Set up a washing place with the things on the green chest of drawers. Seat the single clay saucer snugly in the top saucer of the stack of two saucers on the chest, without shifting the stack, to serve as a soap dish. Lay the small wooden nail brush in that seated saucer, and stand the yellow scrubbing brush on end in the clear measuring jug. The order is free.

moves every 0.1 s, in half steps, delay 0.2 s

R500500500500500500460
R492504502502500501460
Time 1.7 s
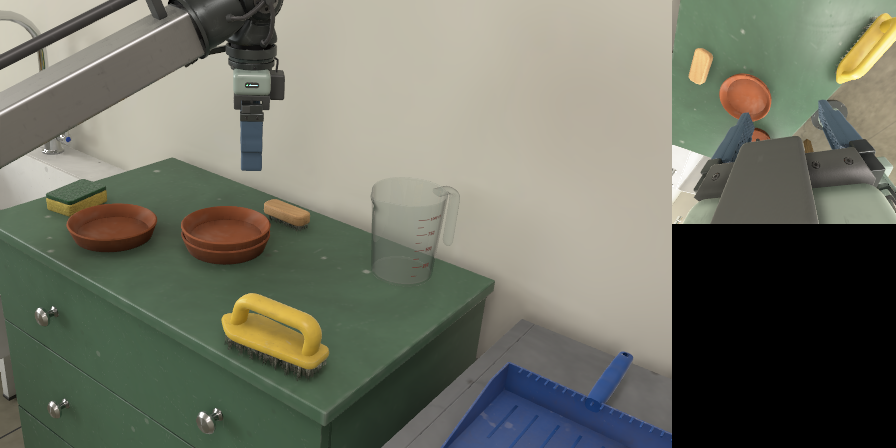C525 R473596511500600500512500401094e454548498

R480514506504498501460
R463526509509496501460
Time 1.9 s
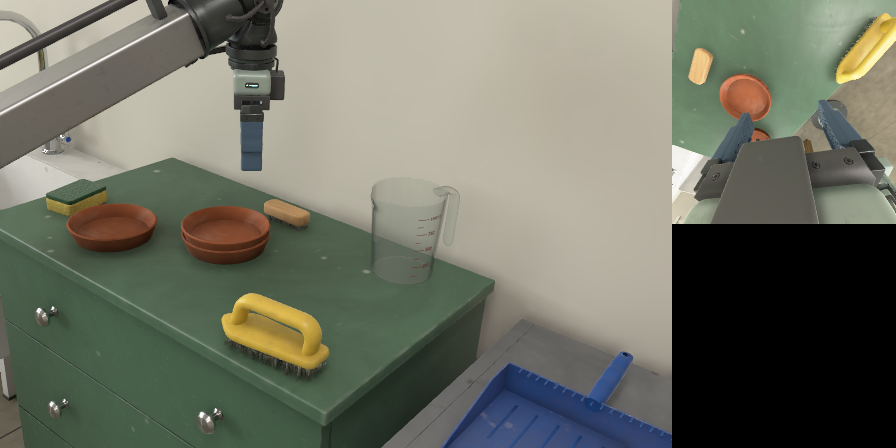C525 R473596511500600500512500401094e454548498

R445538514511496502460
R429550518514494504460
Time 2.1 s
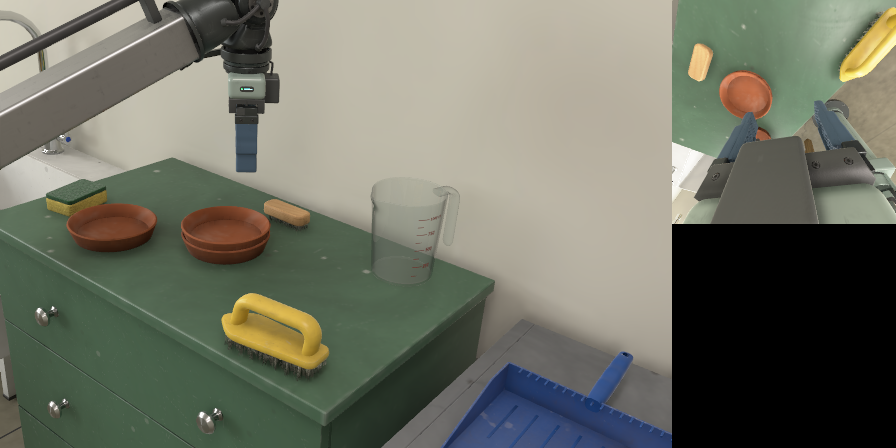C525 R470598512500600502513502401078e453549497

R418558520517492504460
R415560521519492503463
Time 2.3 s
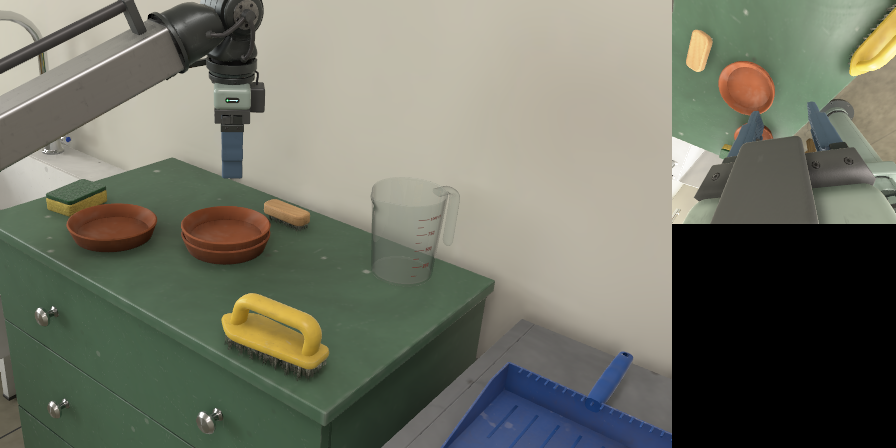C525 R466601513499600505514505401065e448553496

R414558523519492503500
R416556522518492505500
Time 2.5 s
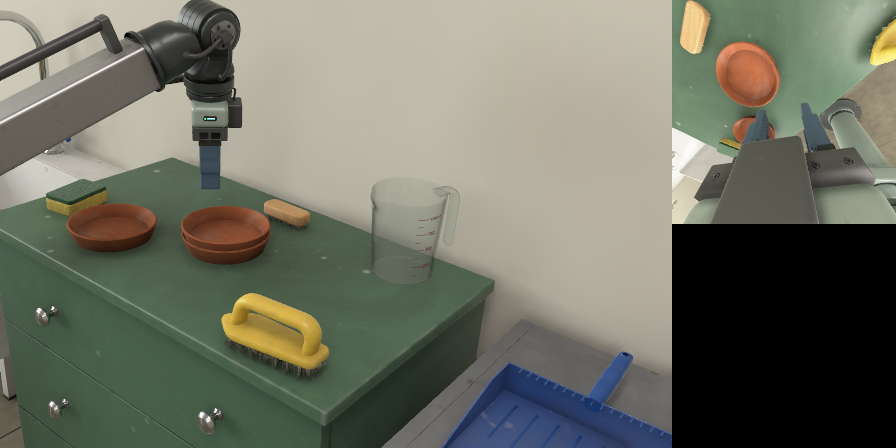C525 R455608516497599513517513402043e440559495

R416556522518492505500
R415558521517494504500
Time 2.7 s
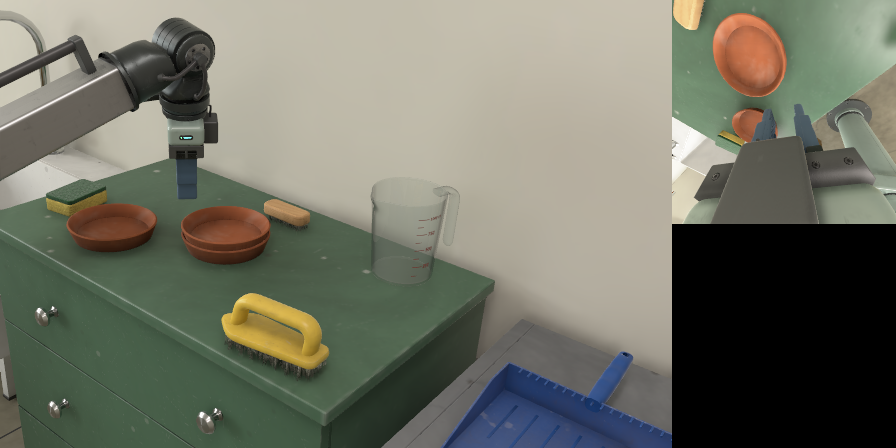C525 R446615519495598520520520404025e432565493

R415558521517494504500
R420554520517492504500
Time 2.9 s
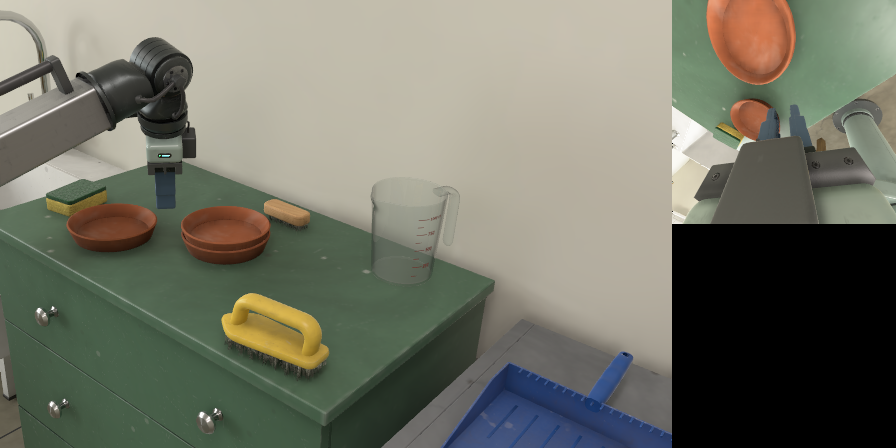C525 R439619520494597524521525406019e425572491

R426550519517492504500
R441538514512494503500
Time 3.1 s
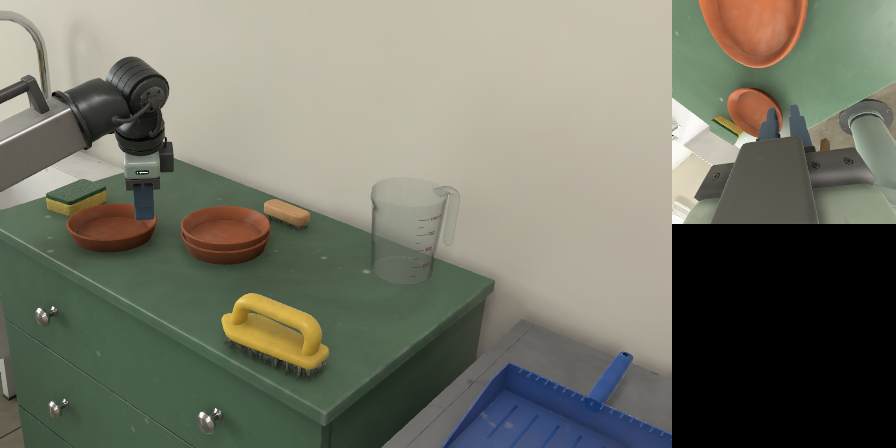C525 R428627523492595531524532408019e417578490

R460526510508498503500
R480514506506498502500
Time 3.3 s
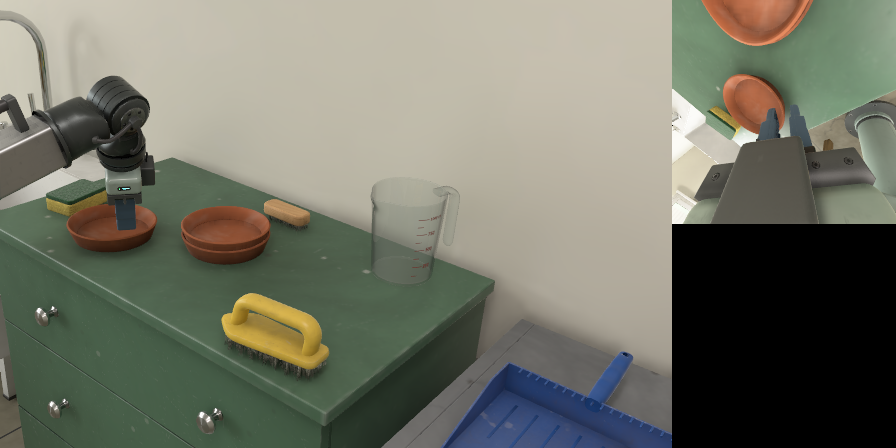C525 R420632525490593536526538411019e410584488

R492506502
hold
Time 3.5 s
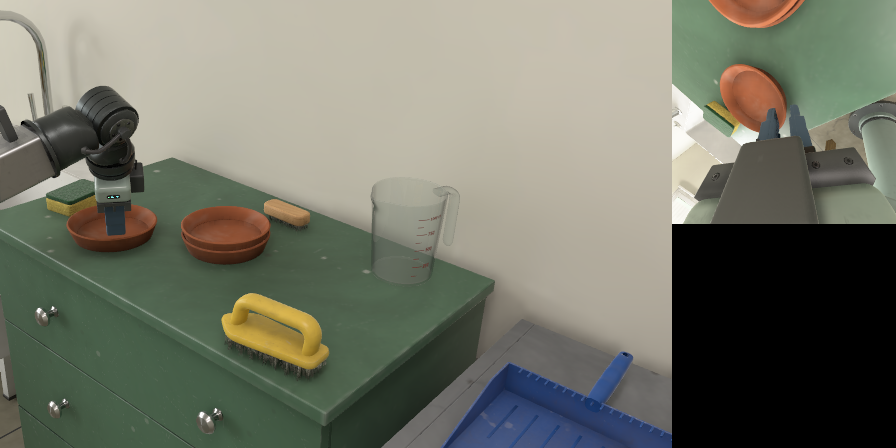C525 R417634526489592538526540412019e406588487

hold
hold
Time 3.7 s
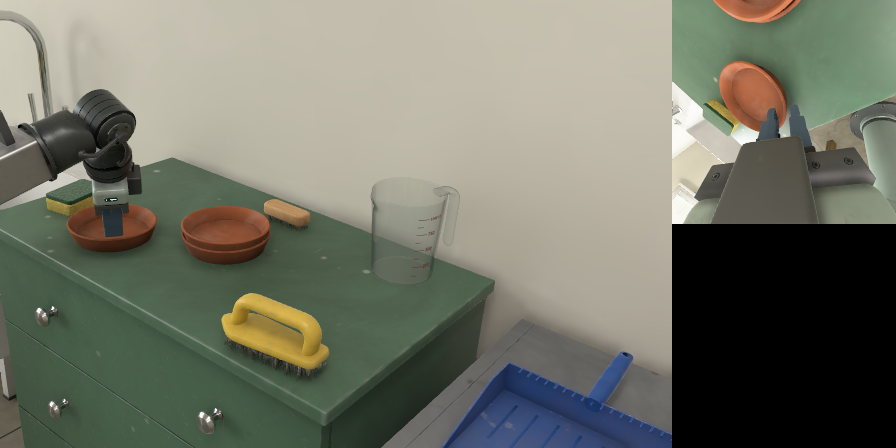C525 R416635526488591539527541413019e405589487

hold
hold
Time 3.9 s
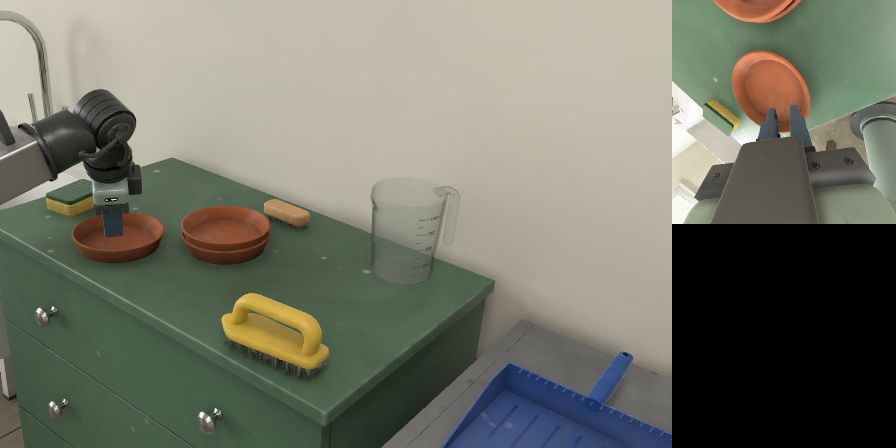C525 R416635526488591539527541413019e406589487

R508500488
R516500472
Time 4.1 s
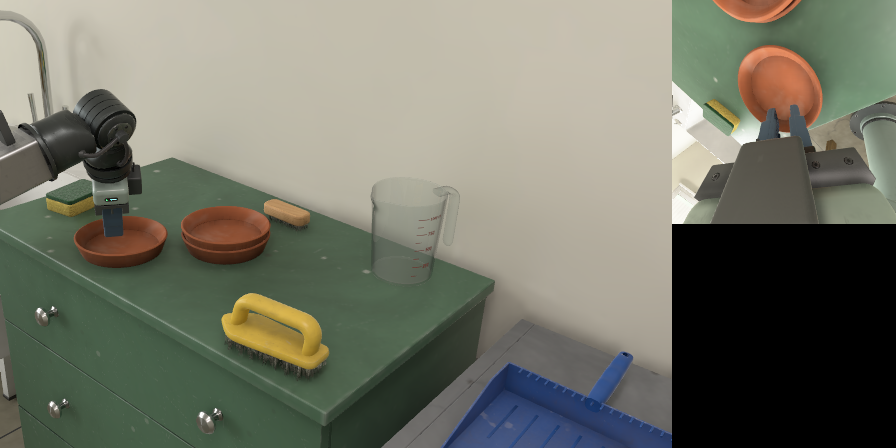C525 R416635526488591539527541413019e406589487

R525500454
R528500446
